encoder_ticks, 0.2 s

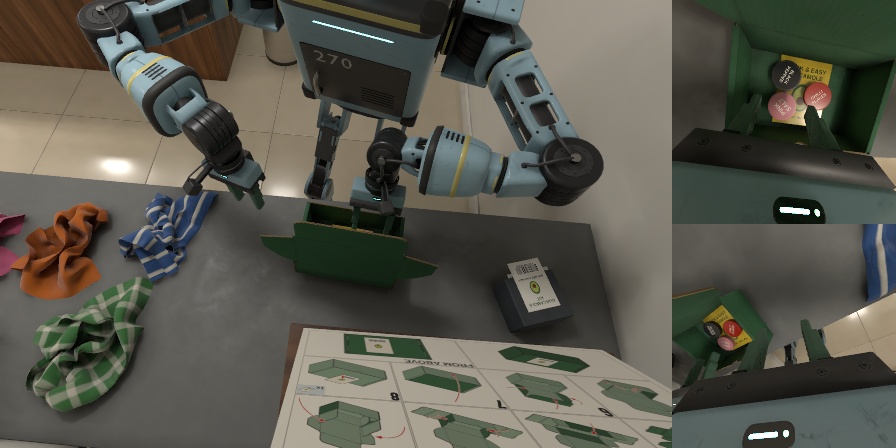R joints 111 37 -92 106 -87 79 -102, 468 -113 166, 3 17 -98, -15 -97 -17, 46. L joints 105 41 -100 131 58 -86 100, 415 154 104, 37 5 -93, 12 -99 0, 61. Torso joints 468. Base. Camera 805 186 896, -43 -12 -90, -34 94 3
3310,2464,997,3257,1061,2944,892,46,3239,2514,907,3534,2703,1072,3183,61,468,0,0,2048

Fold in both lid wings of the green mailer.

3302,2458,1031,3218,1125,2924,974,46,3278,2614,899,3597,2653,1127,3048,46,468,0,0,2048
